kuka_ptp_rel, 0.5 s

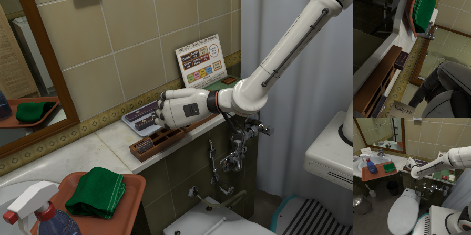R joints -55 12 127 -142 51 59, 558 399 104, 90 -27 -35, 30 95 3, 26, tips 21 34 177, 21 98 178, 9 64 89, -14 61 80, -31 59 72. Torso joints 390. Base. Camera -34 878 577, 63 -55 -55, -71 -69 -12

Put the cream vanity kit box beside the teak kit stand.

PTP_REL {A1 0.13, A2 2.39, A3 1.53, A4 -5.09, A5 1.96, A6 2.92}
GRIP(10.5)
